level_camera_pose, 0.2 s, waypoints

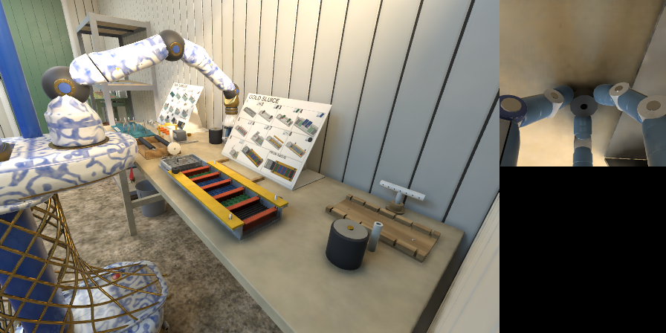R -73 329 1073, 3 100 -7, 33 -7 -94, 23, tips 0 -19 147, 17 10 147, -17 10 147. Base. Camera 348, 2 38 93, 100 -4 0
R482582518503600493533493406023t500500500i500500500m500500500 B500500500

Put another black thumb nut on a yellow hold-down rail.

R482582518503600493533493406007t500506497i491495496m508495496
